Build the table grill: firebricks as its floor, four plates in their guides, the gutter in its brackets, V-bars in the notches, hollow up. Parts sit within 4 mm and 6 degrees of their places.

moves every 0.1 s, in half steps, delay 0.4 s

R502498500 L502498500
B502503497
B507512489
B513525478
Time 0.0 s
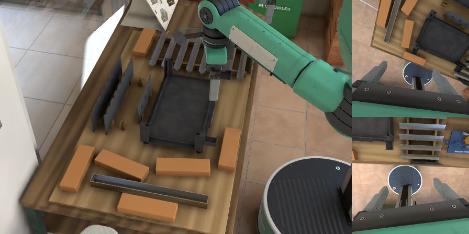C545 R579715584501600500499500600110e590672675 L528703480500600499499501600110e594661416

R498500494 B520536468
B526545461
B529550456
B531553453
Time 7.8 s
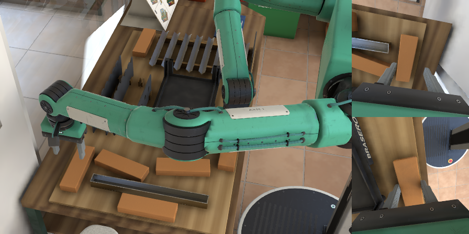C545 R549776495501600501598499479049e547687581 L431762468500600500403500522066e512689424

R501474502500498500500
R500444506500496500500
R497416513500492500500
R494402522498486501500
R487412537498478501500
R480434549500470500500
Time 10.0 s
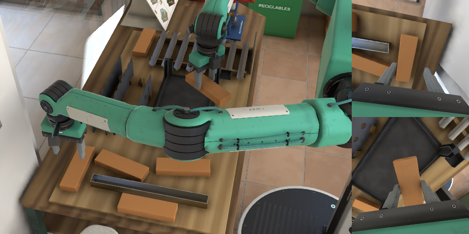C545 R527750540501600501568499574049e566679623 L431762468500600500403500522066e512689424

R474492559500462500500
R476494556500464500500
R481502546500470500500
R487510535500478500500
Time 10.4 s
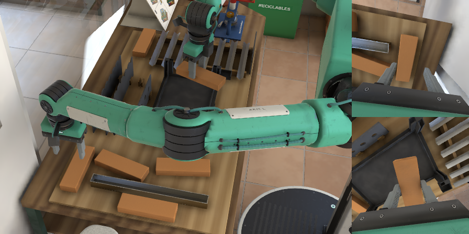C545 R521749553501600501544499590049e571681630 L431762469500600500403500522066e512689424

R495508518500488500500
hold
hold
hold
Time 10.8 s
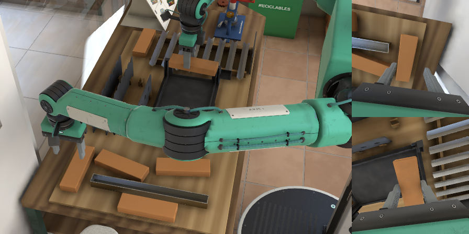C545 R517750562501600500524499597049e575683635 L431762469500600500403500522066e512689424

hold
R500506500 L509514504
R499520498 L516534504
R499536498e493516496 L518544504
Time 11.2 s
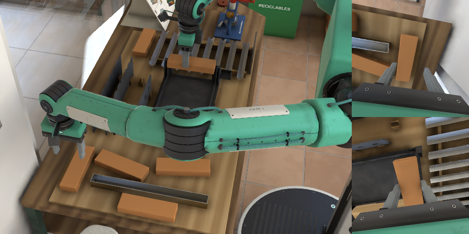C545 R516751564500600500521499598049e575684635 L431762469500600500403500522066e512689424

R502544499e493520496 L518540504
R502546499e493528498 L513534503500498500500
R502544501e493526496 L509526502
R505538503e495520497 L504522501
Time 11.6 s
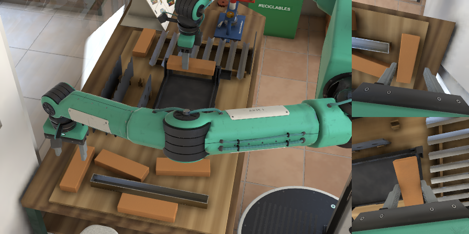C545 R516756564500600500521499598049e574686634 L433768469500600499403500522066e512691423

R505530503e498520501 L504522501
R502522501e498514499 L504512499
R503516503 Le495504514
R505506503
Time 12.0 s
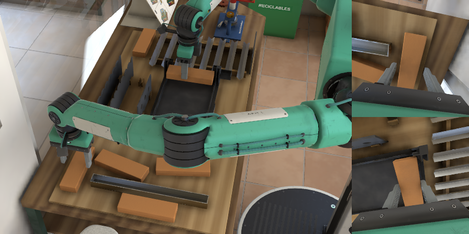C545 R516766564501600501521499598049e573691634 L435775470500600500402500521066e512695422

R502498501
hold
hold
R502500499498500501510 L502498501500500500460
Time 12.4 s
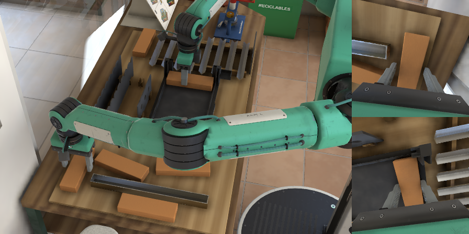C545 R516770564501600500521499598049e573692634 L435777469500600499402501521066e511694423

L502496501500500500460
L502496501500500500460
L502496501500500500490
L502496501500500500490
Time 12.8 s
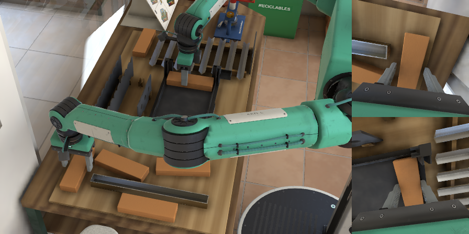C545 R516770564500600500521500598057e573692634 L435777469500600500402500521054e511695423

L502496501500500500490
hold
R502498501
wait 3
R501472504500502500500 L505470503500502500500
R496446509500506500506 L510444508501504502500
R488436524501518502500 L524422520501512502500
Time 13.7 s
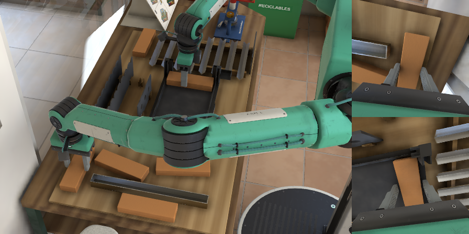C545 R516771564500600500521500598059e573693634 L435777470501600499402501521050e511695423

R481440538501528502500 L538414535501520502500
R476448548500534500500 L548412547501524502500
R470460551499536498500 L554418556501528502500
R470476551500534500500 L562436562501534502500
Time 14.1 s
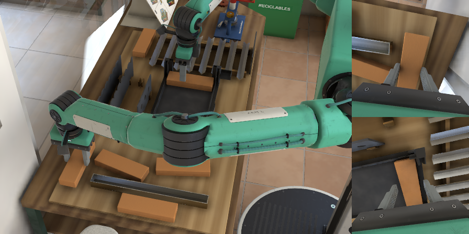C545 R513760568500600500530500595065e575688635 L438766473500600500404500528050e512689421

R474488549501534502500 L568454567502536501500e503474505
R474496549500536500500 L570472568503536503500e501480510
R472498551500536500500 L570482568503538503500e499486513
R475500546502532499500 L569490564502536501500e496492518
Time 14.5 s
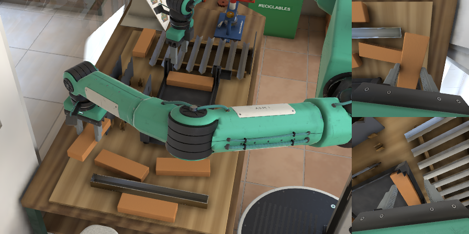C545 R508754577500600500551500586065e577685638 L448752483498600500411498546050e514680418

R477500539502528499500 L566492561502534501500e495496520
R477506539501528502500 L569494562503536503500e495500520
R477512544501530502500 L572496566503538503500e493498529
R476518548500532500500 L572496568502538501500e492498533
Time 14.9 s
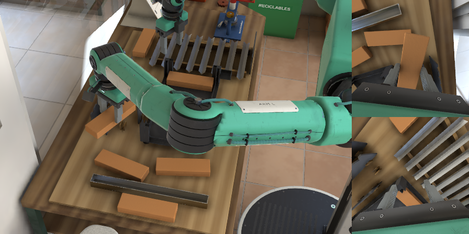C545 R501753588501600500572499570065e578685638 L462748498497600503427495568050e515676419

R472520551500536500500 L570498568504538501500e491502536
R468522552501538502500 L572502568504538501500e491504538
R468520552501538502500 L572502566504536501500e491504544
R470518551500538500500 L572500566504536501500e492504546
